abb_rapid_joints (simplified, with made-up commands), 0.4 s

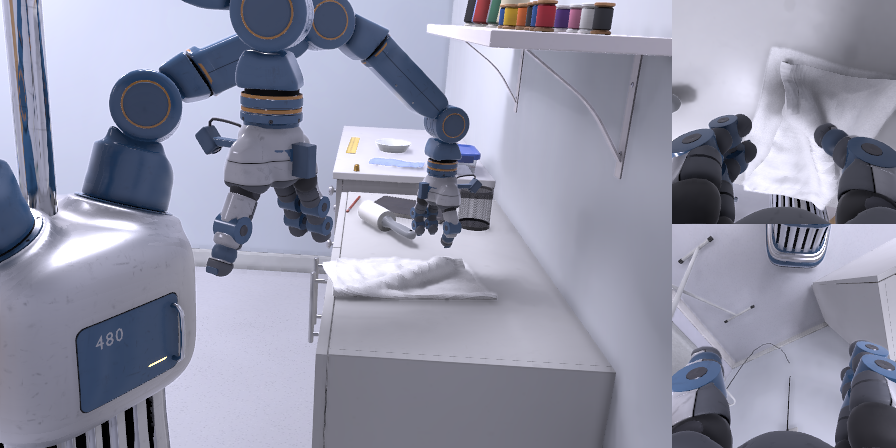R joints -16 32 1 92 -22 63 -61, 490 -80 1121, 0 0 -100, 0 100 0, 115, tips 0 -72 116, 15 70 117, -15 70 117. L joints 45 42 -11 74 -7 49 97, 371 613 935, 0 0 -100, 82 -57 0, 57, tips 0 40 116, 15 -39 117, -16 -39 117. Torso joints 246. Camera 891 -589 1336, -51 81 -29, 84 55 5
T_ROB_R: MoveAbsJ [-16.4,32.4,1.3,92.3,-22.2,63.5,-60.9], v10, fine, tool0;
T_ROB_R: g_MoveTo 114.6;
T_ROB_R: Set_thumb [0.0,-71.6,115.8];
T_ROB_R: Set_index [15.3,70.4,117.4];
T_ROB_R: Set_middle [-15.3,70.4,117.4];
T_ROB_L: MoveAbsJ [44.6,42.1,-11.0,73.9,-6.6,48.6,97.2], v10, fine, tool0;
T_ROB_L: g_MoveTo 56.8;
T_ROB_L: Set_thumb [0.0,40.4,116.1];
T_ROB_L: Set_index [15.2,-39.0,117.4];
T_ROB_L: Set_middle [-15.6,-39.1,117.2];
Set_torso [246.3];

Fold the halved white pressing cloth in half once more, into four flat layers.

T_ROB_L: MoveAbsJ [44.6,41.9,-11.0,74.2,-6.4,48.9,97.3], v10, fine, tool0;
T_ROB_L: g_MoveTo 56.5;
T_ROB_L: Set_thumb [0.0,40.5,116.1];
T_ROB_L: Set_index [15.4,-39.0,117.8];
T_ROB_L: Set_middle [-15.6,-39.2,117.7];
